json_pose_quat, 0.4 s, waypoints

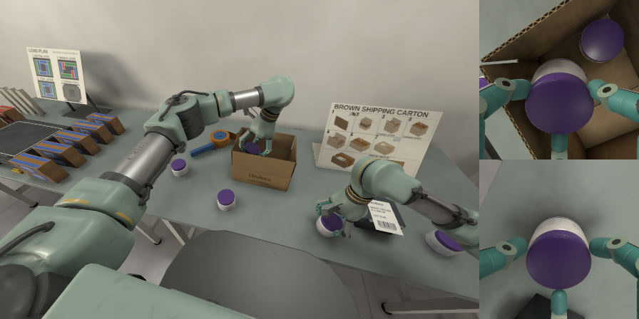R 408 -229 65, 0 0 -100, 99 11 0, 68, tips 0 -43 146, 36 21 146, -36 21 146. L 579 85 171, -1 28 -96, 100 -1 -2, 60, tips 0 39 146, 33 -19 146, -32 -18 146. Base. Head 14 45. Camera 106 19 592, 68 17 -71, 25 -97 0
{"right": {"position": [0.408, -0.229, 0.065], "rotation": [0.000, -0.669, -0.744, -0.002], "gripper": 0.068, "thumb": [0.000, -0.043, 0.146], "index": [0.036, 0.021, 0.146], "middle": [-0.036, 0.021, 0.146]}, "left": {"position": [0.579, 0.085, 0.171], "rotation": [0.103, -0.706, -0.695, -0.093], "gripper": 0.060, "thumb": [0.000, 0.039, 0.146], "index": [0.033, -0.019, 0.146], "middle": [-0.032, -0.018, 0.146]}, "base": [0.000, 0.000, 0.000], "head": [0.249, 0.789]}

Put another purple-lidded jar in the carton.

{"right": {"position": [0.408, -0.228, 0.059], "rotation": [0.000, -0.668, -0.744, -0.002], "gripper": 0.045, "thumb": [0.000, -0.029, 0.144], "index": [0.019, 0.011, 0.142], "middle": [-0.019, 0.011, 0.143]}, "left": {"position": [0.577, 0.109, 0.090], "rotation": [0.103, -0.706, -0.695, -0.094], "gripper": 0.044, "thumb": [0.000, 0.031, 0.144], "index": [0.024, -0.012, 0.144], "middle": [-0.024, -0.013, 0.144]}}
